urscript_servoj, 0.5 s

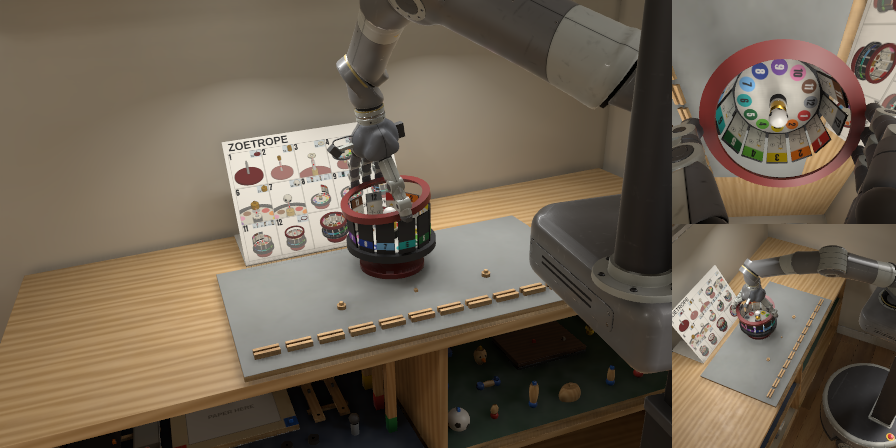R joints -55 58 -46 82 18 65 -23, 653 250 934, 8 -14 -99, 98 16 6, 152, tips 0 -108 166, 30 102 171, 0 106 169, -30 103 170. Torso joints 813. Base. Camera -548 529 1414, 91 -13 -40, -17 -98 -7
servoj([-0.9672, 1.0068, -0.8106, 1.4367, 0.3173, 1.1305, -0.3957])
rq_move(0)
set_thumb([0.000, -0.108, 0.166])
set_index([0.030, 0.102, 0.171])
set_middle([0.000, 0.106, 0.169])
set_ring([-0.030, 0.103, 0.170])
set_torso([0.813])
set_base([0.000, 0.000, 0.0000])

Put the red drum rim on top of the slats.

servoj([-0.8699, 1.0515, -0.7780, 1.2994, 0.2421, 1.3378, -0.4678])
set_thumb([0.000, -0.102, 0.169])
set_index([0.030, 0.099, 0.172])
set_middle([0.000, 0.100, 0.172])
set_ring([-0.030, 0.101, 0.171])
set_base([0.000, 0.000, 0.0004])
